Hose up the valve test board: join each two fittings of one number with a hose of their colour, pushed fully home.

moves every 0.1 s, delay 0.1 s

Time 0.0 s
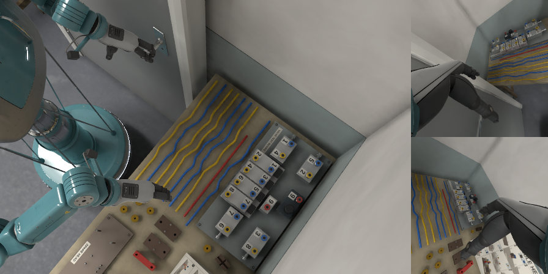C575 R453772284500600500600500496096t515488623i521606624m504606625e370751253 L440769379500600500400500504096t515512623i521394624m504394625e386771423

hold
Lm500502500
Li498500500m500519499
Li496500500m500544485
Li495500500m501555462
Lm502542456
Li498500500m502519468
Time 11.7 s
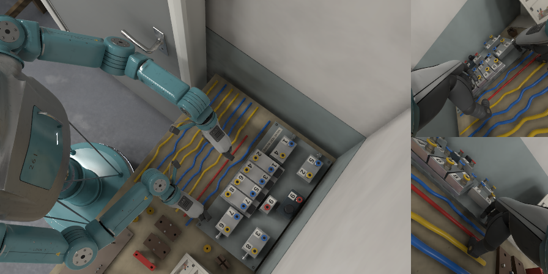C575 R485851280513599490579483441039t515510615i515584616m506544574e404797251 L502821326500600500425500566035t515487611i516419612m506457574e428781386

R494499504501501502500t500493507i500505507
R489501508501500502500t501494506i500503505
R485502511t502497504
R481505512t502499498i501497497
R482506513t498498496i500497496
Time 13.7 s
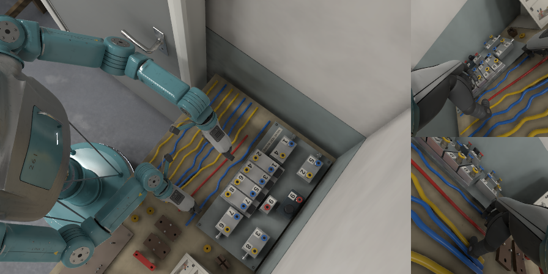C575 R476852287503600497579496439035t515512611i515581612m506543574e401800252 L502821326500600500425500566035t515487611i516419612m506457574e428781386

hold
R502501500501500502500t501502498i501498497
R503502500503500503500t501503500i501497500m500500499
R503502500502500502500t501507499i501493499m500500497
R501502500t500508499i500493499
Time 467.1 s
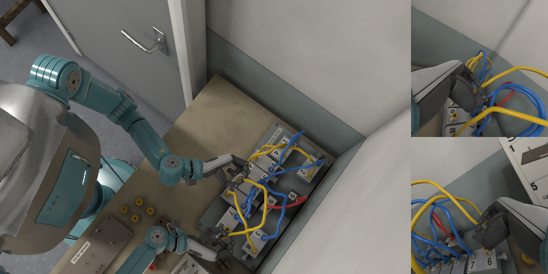C575 R511822260579531553555500417000t518539606i519555608m506545563e415781208 L522808298577531445442501419000t518460606i519444608m506455563e425810358

hold
hold
hold
hold
hold
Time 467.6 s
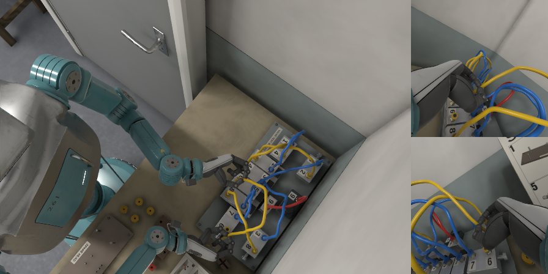C575 R511822260579531553555500417000t518539606i519555608m506545563e415781208 L522808298577531445442501419000t518460606i519444608m506455563e425810358

hold
hold
hold
hold
hold
hold
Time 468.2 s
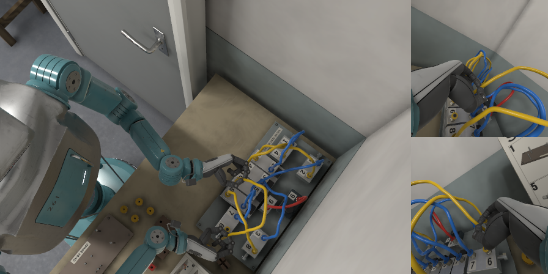C575 R511822260579531553555500417000t518539606i519555608m506545563e415781208 L522808298577531445442501419000t518460606i519444608m506455563e425810358

hold
hold
hold
hold
hold
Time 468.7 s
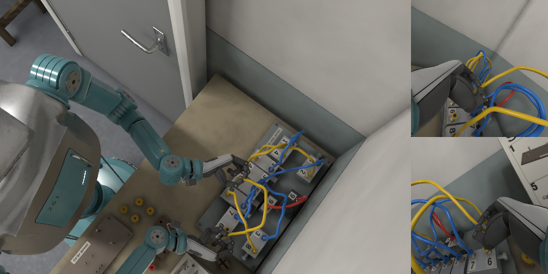C575 R511822260579531553555500417000t518539606i519555608m506545563e415781208 L522808298577531445442501419000t518460606i519444608m506455563e425810358

hold
hold
hold
hold
hold
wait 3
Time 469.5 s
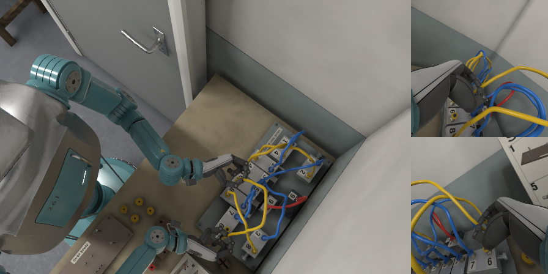C575 R511822260579531553555500417000t518539606i519555608m506545563e415781208 L522808298577531445442501419000t518460606i519444608m506455563e425810358

hold
hold
hold
hold
hold
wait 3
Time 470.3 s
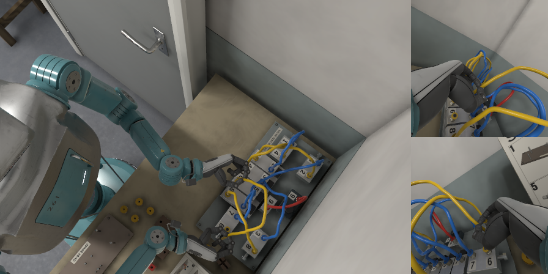C575 R511822260579531553555500417000t518539606i519555608m506545563e415781208 L522808298577531445442501419000t518460606i519444608m506455563e425810358

hold
hold
hold
hold
R503501506e499506507 L502513501
R507502513e499510515 L504526502499499500500
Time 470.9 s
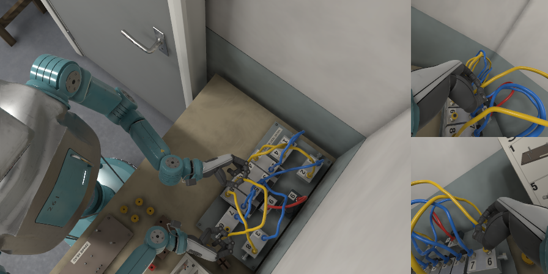C575 R511822261579531552555500417000t518539606i519555608m506545563e415781208 L522808298577531445442501419000t518460606i519444608m506455563e425810358

R508503517501500499500e501510519 L503534503
R508504516e501510519 L501535501499499500500
R506508510e498511517 L500531500
R503512505e496510513 L500524500
R500509502 L500513500
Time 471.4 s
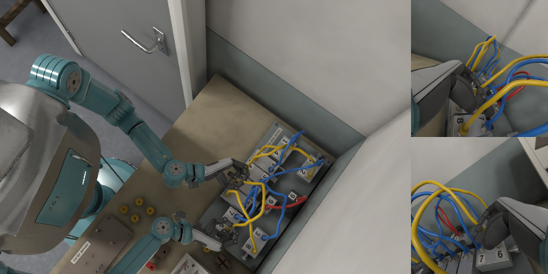C575 R515825268580530553555500417000t518539606i519555608m506545563e415786217 L523825299578531446443500418000t518460606i519444608m506455563e423811357

L500505500
hold
hold
hold
hold
L500500501
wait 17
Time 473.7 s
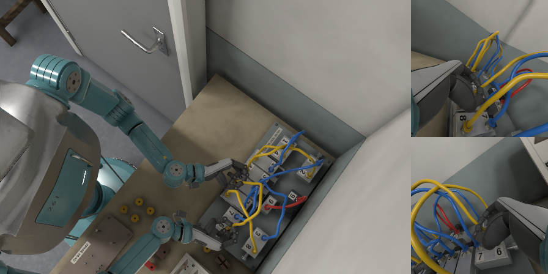C575 R514827268580530553555500417000t518539606i519555608m506545563e414788219 L523827299578531446443500418000t518460606i519444608m506455563e423811356

hold
R499502499 L500503500
R498505498 L499506499
R498507499 L499507499
R499506500 L499507500
R501505501 L500505500
R501504500 L501504499
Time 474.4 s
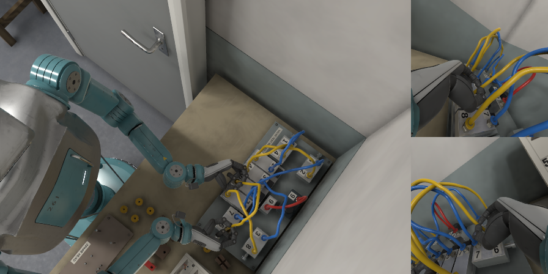C575 R514829267580529553555500417000t518540606i519555608m506545563e414789219 L523829299578531446443500418000t518460606i519444608m506455563e422811356

R501504501 L501504499
R501505501 L501504499
L501504500
hold
hold
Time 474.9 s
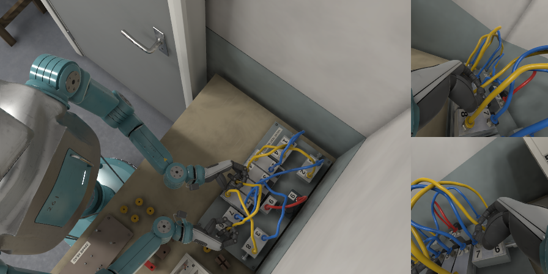C575 R515830268580529553555500417000t518540606i519555608m506545563e414789221 L523830298578531446443500418000t518460606i519444608m506455563e423811355

R499498500
R499493500
R498494499
R497498498
R498503498
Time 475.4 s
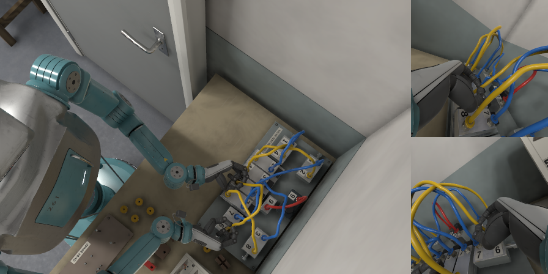C575 R514828268580530553555500417000t518540606i519555608m506545563e414788219 L523830298578531446443500418000t518460606i519444608m506455563e423811355

R500505499
R501505501
R501505501
R501505501
R500506501
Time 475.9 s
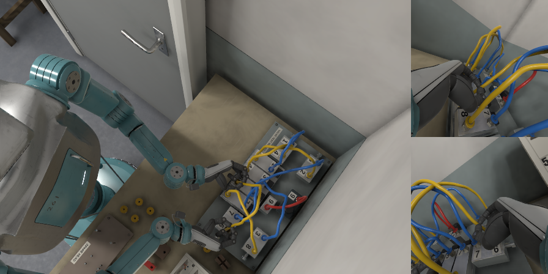C575 R514829268580529553555500417000t518540606i519555608m506545563e413789220 L523830298578531446443500418000t518460606i519444608m506455563e423811355

R500505500
R500505499
hold
hold
R499499500
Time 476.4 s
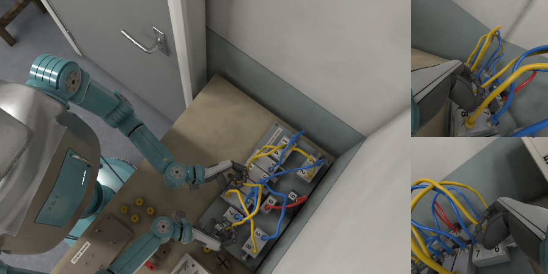C575 R514829268580529553555500417000t518540606i519555608m506545563e413789221 L523830298578531446443500418000t518460606i519444608m506455563e423811355

R500493500e502496495
Re503495496
R502498499
R501503499
R501505499
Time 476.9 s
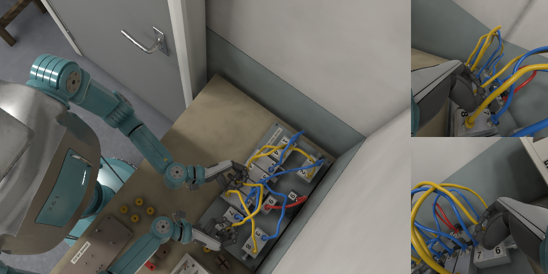C575 R514828268580530553555500417000t518540606i519555608m506545563e414788219 L523830298578531446443500418000t518460606i519444608m506455563e423811355

R501506500
R501505501
R502503501
R502503501
hold
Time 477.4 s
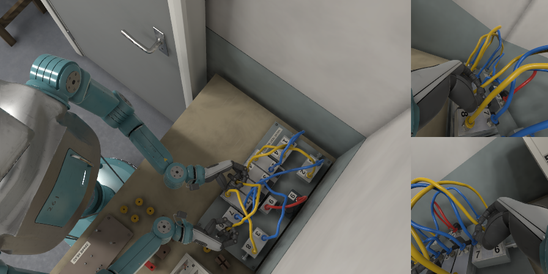C575 R515830268580529553555500417000t518540606i519555608m506545563e414788221 L523830298578531446443500418000t518460606i519444608m506455563e423811355

hold
hold
R498501499t504525480i506475480 L498502502t504475480i506526479
R496501498501500499500t503522484i505477483 L496501503499500500500t504478484i506523483m500499499
R493501496502500497500t503519487i505480487m500501499 L494501505499500499500t503481487i505520486
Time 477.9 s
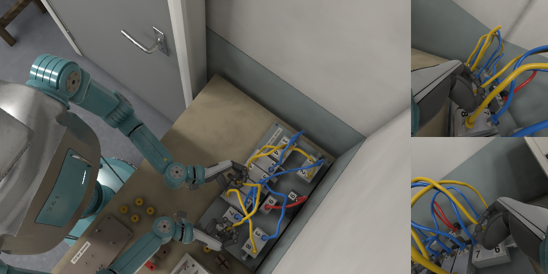C575 R515830268580530553555500417000t518539606i519555608m506545563e414789221 L523830298578531446443500418000t518460606i519445608m506455563e422811355

R491500495502500497500t502516490i503483489 L491501506499500499500t503484490i504517489
R489501494502500497500t502515491i503484490 L490501507499500499500t502485491i503516490
R489502495503500496500t502514491i503485490 L490501507499500499500t502486491i503515490
R492502496i503486491m500499501 L492502505t502486492i503514491m500501501
Rt501513492i502486491 Lt501487492
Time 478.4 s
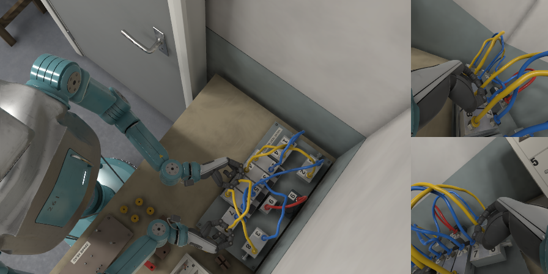C575 R511829266581522554556500417000t518538607i519554609m506546562e411790218 L519829301579528445443500418000t518462607i519445609m506454562e419812359

Ri503487491 Li502513491
Li503513492
Rt502516490i503484489 L499503501t502484490i503515490
R498505498t504524482i506477481m500500501 L499505501t504476482i506523482m500500501
R498507498t506530475i508472474 L498508501t505470475i507528475
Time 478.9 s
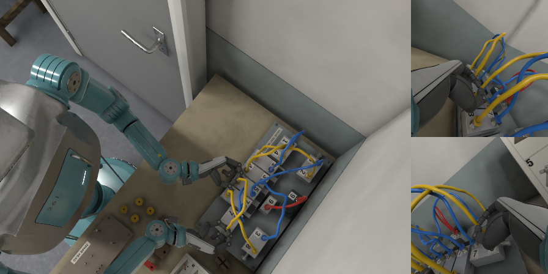C575 R510829266581521554556500417000t517538607i519555610m506545563e410791217 L519829301579527445443500418000t517462607i518445609m506455563e418812359

R498509499 L498509501i507528474
R498509499 L498510501t505470474
Ri507472473m500500499 Lm500500499
R498505498 L498506502
hold
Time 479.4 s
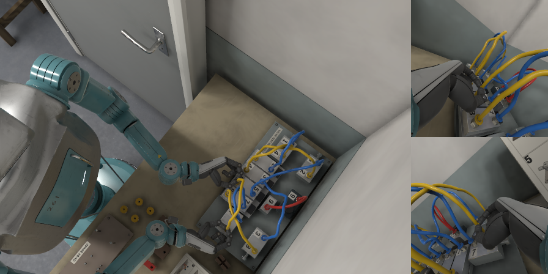C575 R510830266581521554556500417000t518539607i519555610m506545563e410791218 L519830301579527445443500418000t518461607i519445609m506455563e418812359

hold
R499503499 L499504501
R500501500t505529475 L500502500
Rt504522483i505478482m500500503 L501501500t504477482i505522481m500500503
R499501500t501507495i501493493m500499506 L500501501t501493495i501507493m500501506
Rt500495500i499506498m500499510 Lt500505499i499495498m500501510
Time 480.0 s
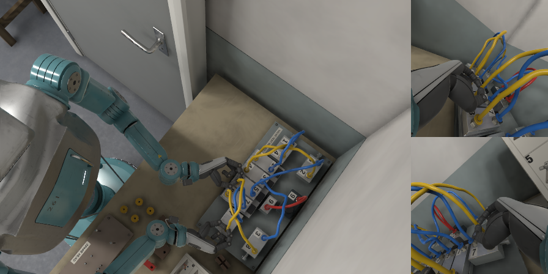C575 R510830266581521554556500417000t518539607i519555609m506545564e410791218 L519830301579527445443500418000t518461607i519445610m506455564e418812359

Rt500493500i499507498m500499508 Lt500507499i499493498m500501508
Rt500492501i499507499 Lt499508500i499494499
Rt500496500i500504500m500500502 L500500500500500499500t500504500m500500502
Ri500501500m500500501 Li500500501m500500501
R501499500 L501500500
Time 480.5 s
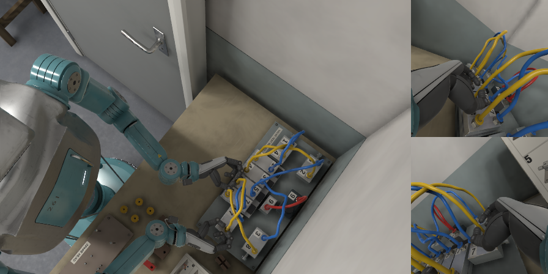C575 R510831266581522554555500417006t517531607i518563607m506543573e410791218 L519831301579527445443500418006t517468606i518438607m506457573e418812359

R504497501 L503497499i500501500
R507494502 L506494498
hold
R502498500
hold
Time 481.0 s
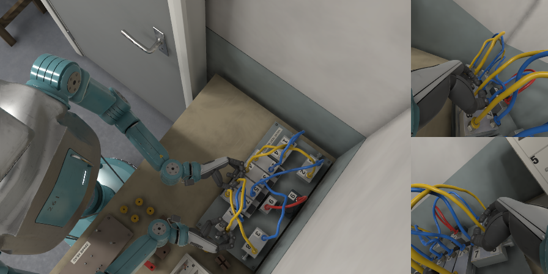C575 R512829266581522554555500417006t518532607i518562607m506543574e411791219 L520829301579527445443500418006t518468606i518438608m506457574e419812358

Rt500505500i500496501 Lt500495500i501505500
hold
Ri501495500
Ri501494500 Li500505500
Ri501494500 Li500505500
Rt500501500i501494500 Lt500502500i500501500
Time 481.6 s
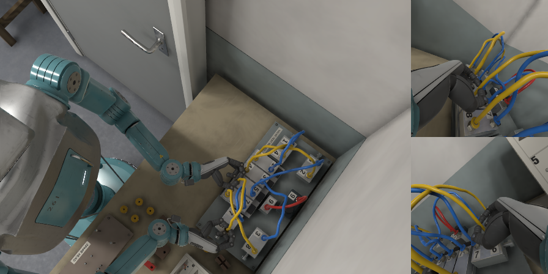C575 R512829266581522554555500417000t518536607i519557609m507543574e411791219 L520829301579527445443500418000t518464607i518444608m506457574e419812358

Rt500497499i501494498 Lt501490494i502511493m500500499
Rt500504497i501494496 Lt502482489i504517488m500500497
Rt501513492i502487491m500500497 Lt501485492i503514491
Rt501517491i502486490 Lm500500497
R500503500m500500497 L500502500i503514491m500500497
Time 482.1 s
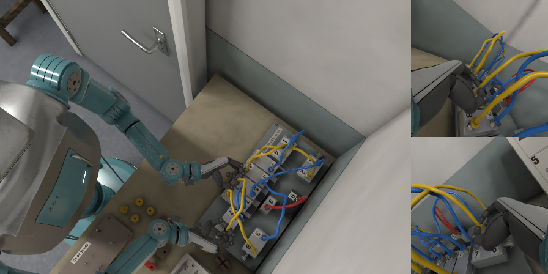C575 R512829266581522554555500417000t518535606i519553608m507543573e411791219 L520829301579527445443500418000t518464606i519445608m507457571e419812358

R499508500t501515492i502486491m500500497 L500508500t501485492m500500497
R499510499m500500497 L500510500t501484491i503515490m500500497e503499501
Rt501518490i503483489m500500497 Lt502481489i504518488m500500497
Rt502521487i504481486m500500497 Lt502479486i504520485m500500497
R500508499t502523485i504479484m500500497 Lt503477484i505522483m500500497
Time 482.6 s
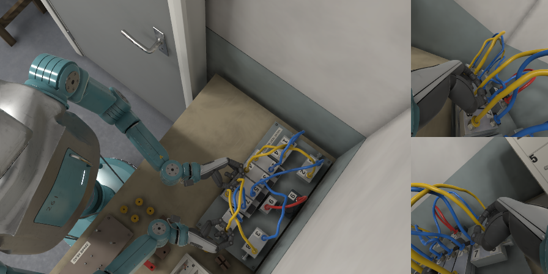C575 R512830266581521554556500417000t519536606i519553608m507543568e411791220 L520830301579526445443500418000t518463605i519445608m507457567e420811358

Rt503525483i506477482m500500497 Lt504474482i506524481
R500510498t503528480i506475479m500500497 L500511502t504473480i506525479m500499498
R501515497m500501498 L501515502
R501519496 L501519502m500499499
R500521496m500501499 L500522501m500499499
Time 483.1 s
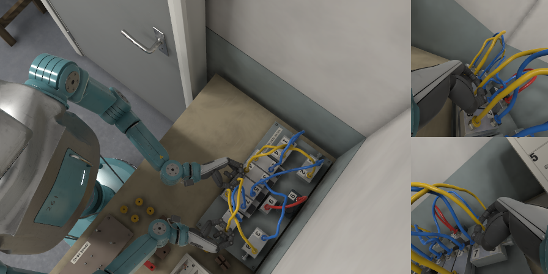C575 R512830266581521554556500417000t519537604i519553606m507544564e411791221 L520830301579526445443501418000t518462604i519445607m507456563e420811358

R500518497 L501520501t504474481
R500517495 L502517502
L502516503
L501516503
L501516502
R499516496
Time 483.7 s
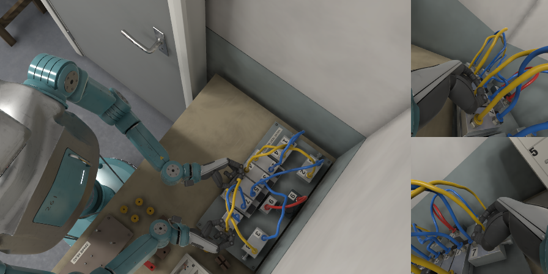C575 R512832266581521554556500417000t519537604i519553606m507545563e411792222 L520832301579526444442501418000t519463604i519446606m507455562e421811357

Re500501503
hold
hold
hold
R499508497 L501508502
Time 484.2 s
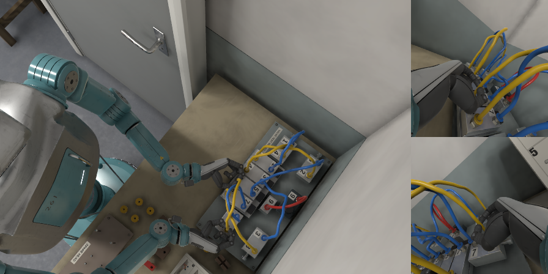C575 R512832266581521554556499417000t519537604i519553606m507545563e412791222 L520832301579526445442501418000t519463604i519446606m507455562e421811357

R498501497 L500501502
R498498498 L500498501
R497497499 L500496501
R498497499
Ri506474478 Lt503476484i505524482
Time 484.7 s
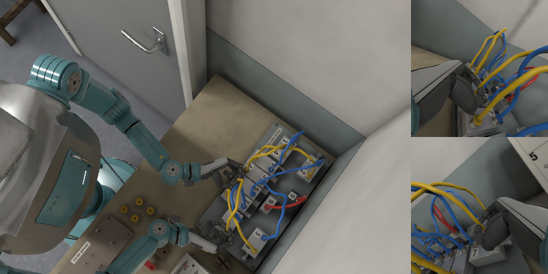C575 R512831266581522554555500417000t519537605i519553607m507545563e411791219 L520831301579528445443500418000t518463605i519445607m507455562e420812358

Lt503479487i505521485m500499498
Rt503527481i506475480 Lt502482489i504518488
R499500500i506475479 Lt501485491i503516490
Rt504528479i507474478
R499501500t503525482i506476481m500501499 L500501500m500501501
R499502500t502523484i505477483 L500503500t501486492i503514491
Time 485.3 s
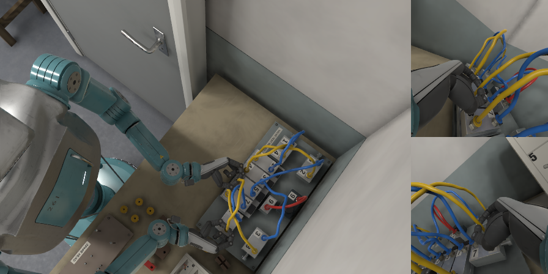C575 R512830266581522554555500417000t519537605i519554607m507545563e411791219 L520831301579527445443500418000t518463606i519446608m507454561e419812358

Rt502517490i504485489m500500502 Lt501491495i502508494m500501504
Rt500504499i501499497m500498507 Lt500500499i500497498m500502508
Rt499493502i499511500m500500508 Lt499507502i498490500m500501507
Rt499491502i498512500m500499506 Lt498509501i496489500m500502508
Rt499489502i498512500m500500506 Lt498509502i497491501m500500506
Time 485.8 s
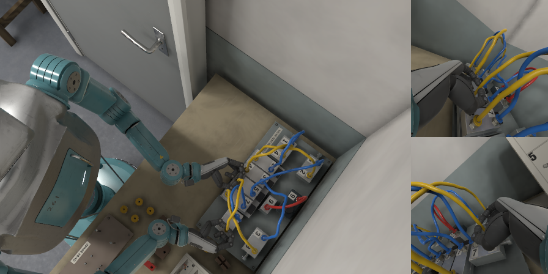C575 R511831266581522554555500417003t518534606i519559607m507544569e411791220 L520831301579527445443500418004t518467606i519440607m507456569e420812358

Rt499495500i499505501 Lt500504500i499496500
Rt500499499i500501500 Li500499500
R499499499 L498500500t500501500
R493495495 L492496504
R486490490t500499500 L486489509t500503500i500499500
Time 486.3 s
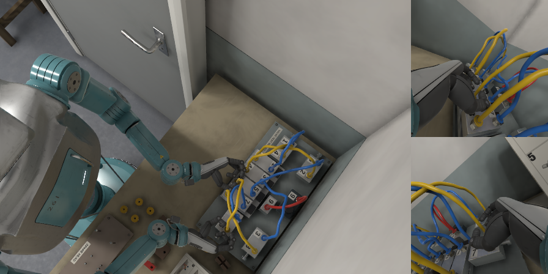C575 R511830266581522554555500417013t517528607i517567608m507544574e411791219 L520831301579527445443500418012t518472606i517434608m507457574e419812358

R480481487e491495469 L481479513
R479472486t500498500i500502500e490491465 L479471515i500498500e486499522
R478464485e489487463 L478464516e486498523
R477459484t500498500e488485464 L477459516t500501500i500498500e487497521
R477458484e488484467 L477458515t499501500e488496519
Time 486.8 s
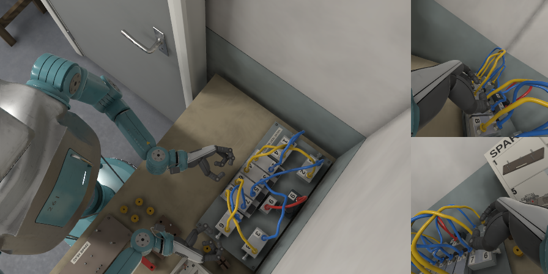C575 R500817259581522554555500417015t518526606i517568608m507544574e406788203 L509817309579527445443500418015t518474606i517432608m507457574e412812368

R479461486t499499500e488484472 L479461514e491496516
R482467488 L481468513e492496513
R485475490i500501500 L485475511e494497510
R491485494 L491485506
R497495498
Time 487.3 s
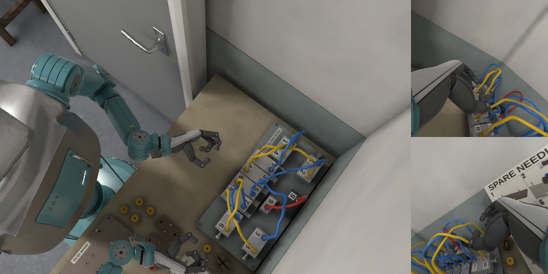C575 R490799252581522554555500417017t517525606i517569608m507544574e400780189 L499800315579527445443500418017t517475606i517431608m507457574e407810376

hold
hold
hold
hold
hold
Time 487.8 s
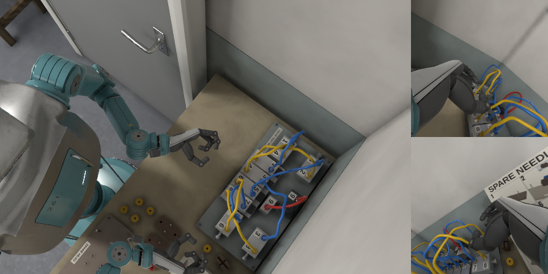C575 R490799252581522554555500417017t517525606i517570608m507544574e399779188 L499799315579527445443500418017t517475606i517431608m507457574e407810377

hold
hold
hold
hold
hold
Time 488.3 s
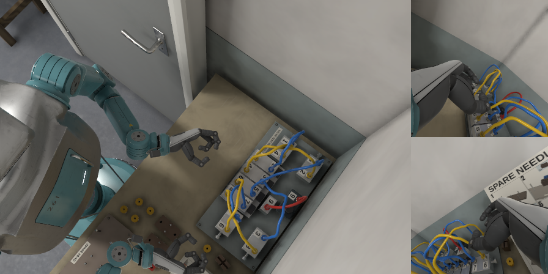C575 R490799252581522554555500417017t517525606i517570608m507544574e399779188 L499799315579527445443500418017t517475606i517431608m507457574e407810377

done
